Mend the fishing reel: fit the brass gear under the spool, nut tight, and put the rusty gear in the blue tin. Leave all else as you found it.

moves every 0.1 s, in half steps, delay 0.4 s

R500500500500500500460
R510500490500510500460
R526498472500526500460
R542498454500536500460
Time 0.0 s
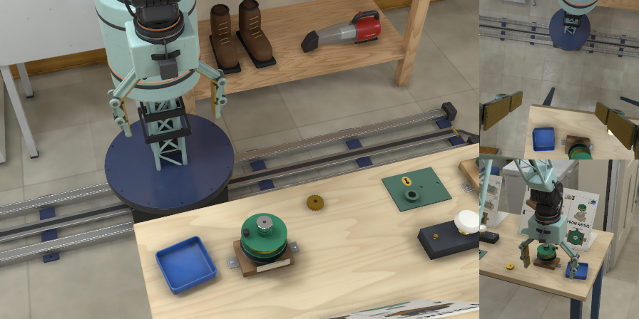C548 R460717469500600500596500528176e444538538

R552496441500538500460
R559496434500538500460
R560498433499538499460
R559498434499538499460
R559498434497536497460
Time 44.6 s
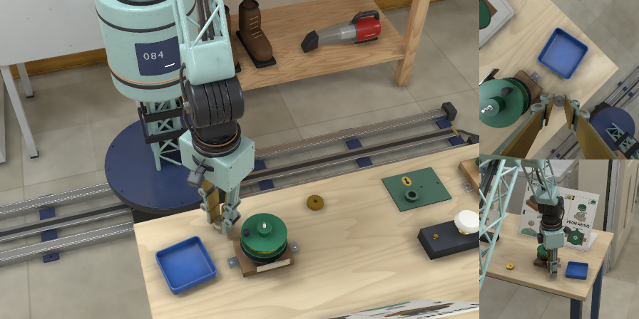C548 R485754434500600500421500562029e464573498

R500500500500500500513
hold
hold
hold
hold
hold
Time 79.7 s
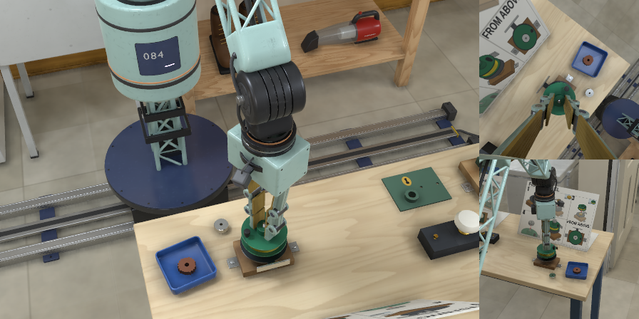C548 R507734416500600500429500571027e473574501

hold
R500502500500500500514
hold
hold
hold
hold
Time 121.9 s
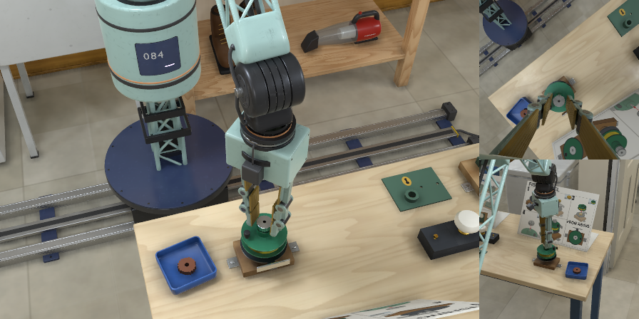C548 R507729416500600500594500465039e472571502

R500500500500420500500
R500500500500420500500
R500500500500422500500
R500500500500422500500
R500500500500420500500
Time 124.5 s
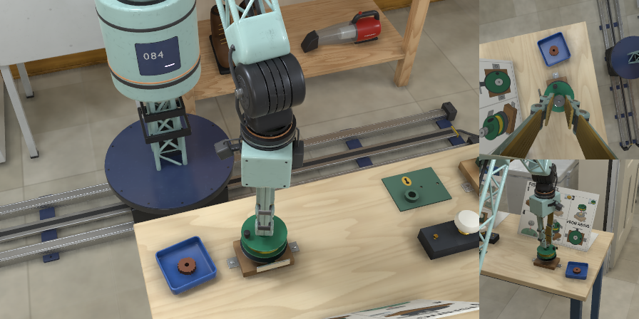C548 R507729416500600500518500598029e472572502

R500500500500576500500
R500500500500576500500
R500500500500574500500
R500500500500574500500
R500500500500576500500
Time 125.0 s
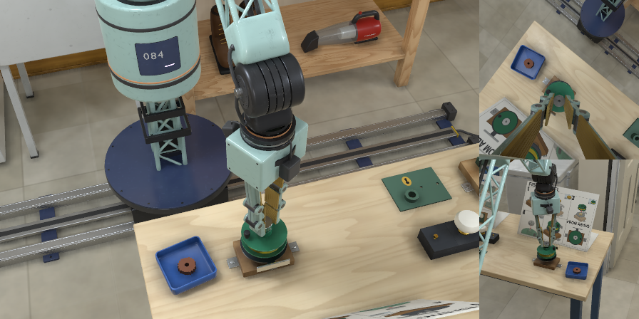C548 R507729416500600500578500562029e472571502

R500500500500576500500
R500500500500574500500
R500500500500574500500
R500500500500574500500
R500500500500574500500
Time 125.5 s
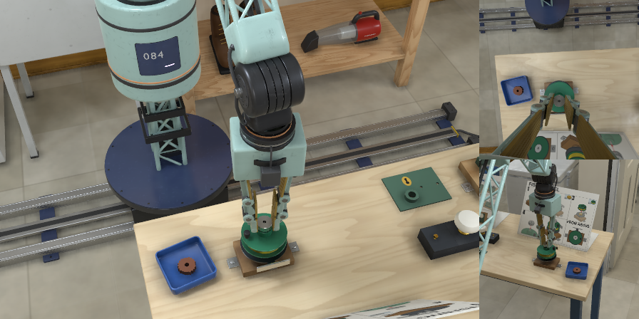C548 R507729416500600500600500495029e472571502

R500500500500576500500
R500500500500576500500
R500500500500574500500
R500500500500568500500
R500500500500560500500
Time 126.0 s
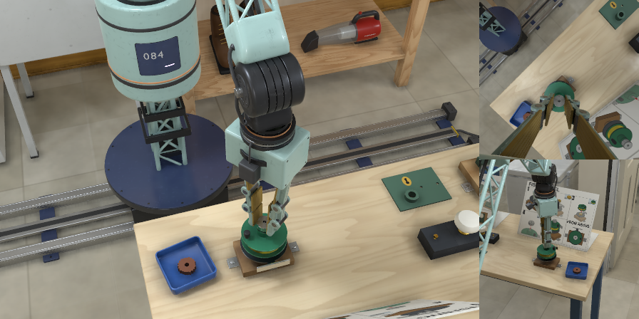C548 R507729416500600500572500430029e472571502

R500500500500552500500
R500500500500544500500
R500500500500536500500
R500500500500530500500
R500500500500520500500
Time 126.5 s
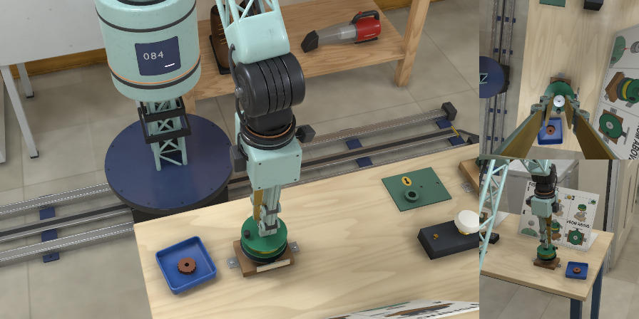C548 R507729416500600500519500402029e472571502

R500500500500512500500
hold
hold
R500500500500504500516
hold
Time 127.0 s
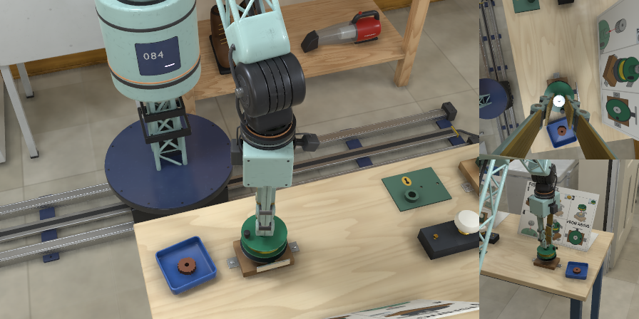C548 R507729416500600500499500400029e473571502

hold
hold
hold
hold
R500494500
R500474500
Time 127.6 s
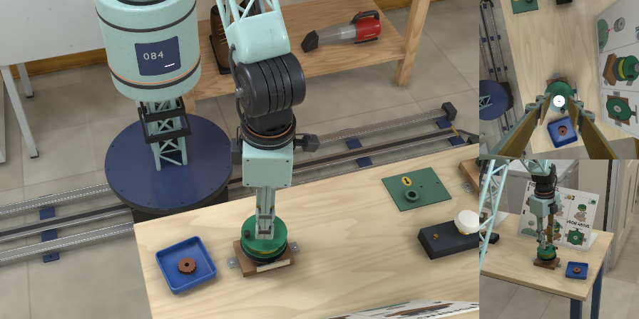C548 R507729416500600500497500400046e473571502

R499448501500500500535
R497422506
R496412513
R490418530
R485432539
R485448537
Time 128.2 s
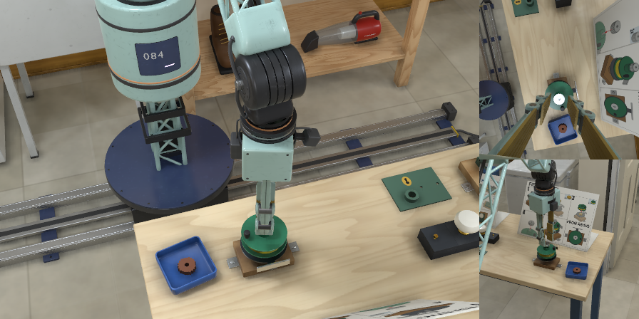C548 R507721417500600499497499400046e471566507

R490468527
R494488514
hold
hold
hold
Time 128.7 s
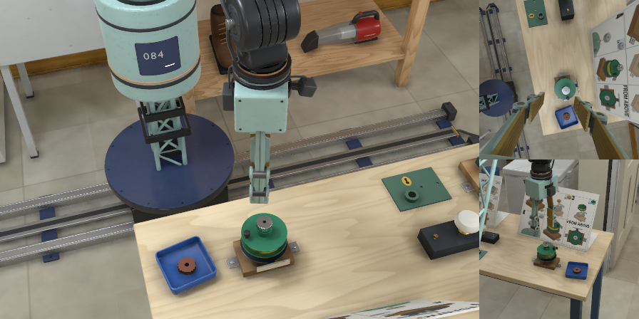C548 R504702425500600498497498400081e466554519

hold
hold
hold
hold
hold
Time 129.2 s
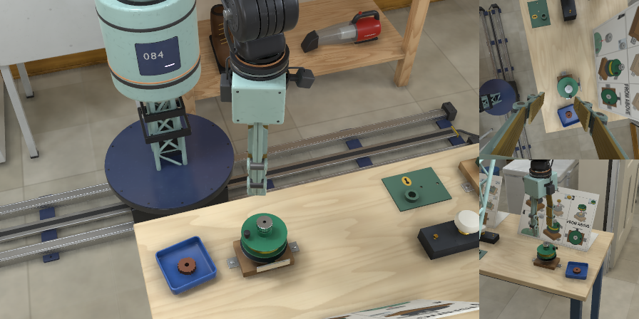C548 R504702426500600500497500400081e466555519

hold
hold
hold
hold
hold
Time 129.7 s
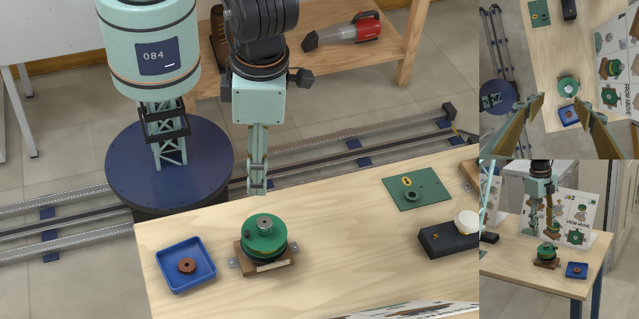C548 R504702426500600500497500400081e466555519

hold
hold
hold
hold
hold
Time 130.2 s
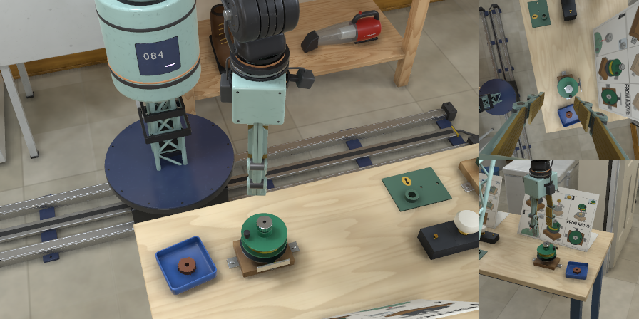C548 R504702426500600500497500400081e466555519

done
